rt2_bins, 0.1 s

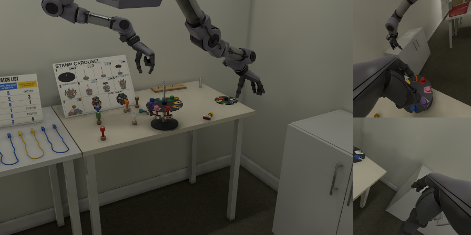R 603 17 990, 0 0 -100, 100 0 0, 96, tips 15 -12 123, 26 105 124, 5 106 125, -16 106 122, -40 102 103. L 179 263 1100, -9 -13 -99, -80 60 0, 18, tips 15 -24 124, 22 -68 125, 5 -44 73, -11 -40 65, -27 -38 59. Base. Camera -532 -1271 1608, 46 79 -41, 87 -50 1

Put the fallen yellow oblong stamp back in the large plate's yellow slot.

0 128 128 128 128 128 128 0 128 128 128 128 128 128 128 128 128 128 128 128 128 128 128 128 128 128 128 128 128 214 128 132 129 128 123 129 128 128 130 128 128 130 128 128 130 136 128 128
